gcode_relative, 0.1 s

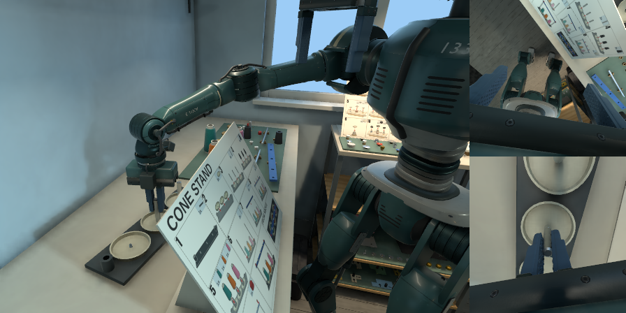R 613 -244 885, -1 -1 -100, -88 48 0, 12. L 352 -9 1257, 0 0 -100, 0 -100 0, 110. Base. Camera 689 350 1295, -40 -81 -42, -90 43 3

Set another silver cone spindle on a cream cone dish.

T1 G91 G1 X0.0 Y-0.8 Z0.0 A-0.2 B0.0 C-1.7 S0.0
